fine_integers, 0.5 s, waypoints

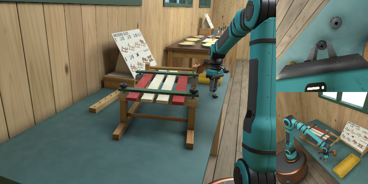R 226 -623 31, 0 0 -100, 59 80 0, 30. Camera 275 813 482, 27 -91 -33, -96 -28 0
22557,-62265,3102,-9835,-29832,-78,3049

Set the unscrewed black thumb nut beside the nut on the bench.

22563,-62263,1702,-9823,-29856,-47,0
